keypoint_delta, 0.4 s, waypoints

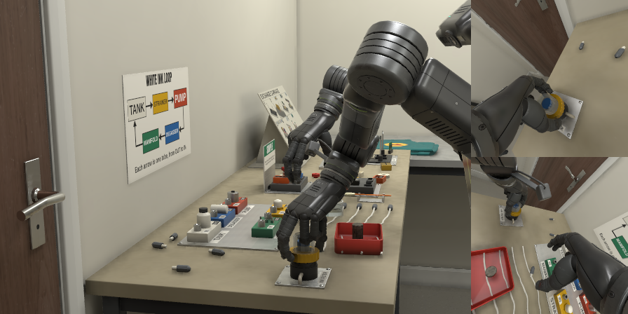R 161 292 1447, 0 100 0, -83 0 -56, 80, tips 15 -1 125, 24 94 125, 6 94 126, -10 40 66, -22 39 60. L 119 388 1211, -5 100 6, 82 0 57, 61, tips 15 -9 125, 24 -84 125, 6 -85 125, -10 -40 66, -22 -39 60. Base. Camera 445, 0 17 99, 100 2 0

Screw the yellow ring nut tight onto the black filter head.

R500500500496499497504499502t500500500i500500500m500500500r500500500l500500500 L504501507436500515551499455t500500500i500500500m500500500r500500500l500500500 B500500500
